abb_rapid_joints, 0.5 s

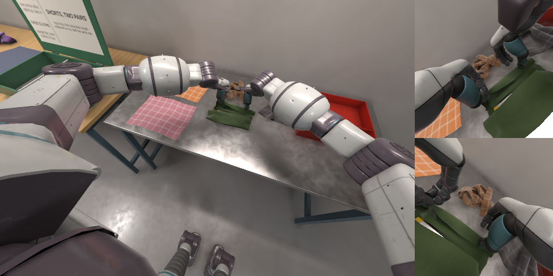R joints 81 17 -79 75 40 -62 48, 828 77 43, -5 -1 -100, 96 27 -6, 31, tips 22 33 153, 30 85 154, 6 85 154. L joints 81 50 -80 99 41 -56 54, 772 220 77, 1 -1 -100, -99 10 -1, 0, tips 23 -54 150, 28 -74 155, 6 -69 153. Torso joints 512. Base. Head 24 57. Camera 156 29 670, 49 22 -84, 41 -91 0
T_ROB_R: MoveAbsJ [81.4,17.3,-78.6,75.5,40.1,-61.6,47.9], vmax, fine, tool0;
T_ROB_R: g_MoveTo 31.4;
T_ROB_R: Set_thumb [21.5,33.2,152.7];
T_ROB_R: Set_index [30.1,84.6,154.1];
T_ROB_R: Set_middle [5.9,85.4,154.1];
T_ROB_L: MoveAbsJ [81.0,50.5,-80.1,99.1,41.2,-55.5,54.1], vmax, fine, tool0;
T_ROB_L: g_MoveTo 0.0;
T_ROB_L: Set_thumb [22.5,-54.4,150.4];
T_ROB_L: Set_index [28.0,-74.0,154.5];
T_ROB_L: Set_middle [6.0,-69.5,153.0];
Set_torso [512.4];
Set_base [0.0,0.0,0.0];
Set_head [24.1,57.4];

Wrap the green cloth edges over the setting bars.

T_ROB_R: MoveAbsJ [80.1,17.1,-79.2,74.5,38.8,-59.8,48.4], vmax, fine, tool0;
T_ROB_R: g_MoveTo 30.7;
T_ROB_R: Set_thumb [21.5,34.3,152.3];
T_ROB_R: Set_index [30.2,84.7,154.2];
T_ROB_R: Set_middle [6.0,85.0,155.1];
T_ROB_L: MoveAbsJ [81.0,50.6,-80.1,99.3,41.3,-55.6,54.1], vmax, fine, tool0;
T_ROB_L: Set_thumb [25.2,-77.0,140.2];
T_ROB_L: Set_index [29.0,-52.4,146.1];
T_ROB_L: Set_middle [6.6,-62.0,149.2];
Set_head [24.0,57.3];
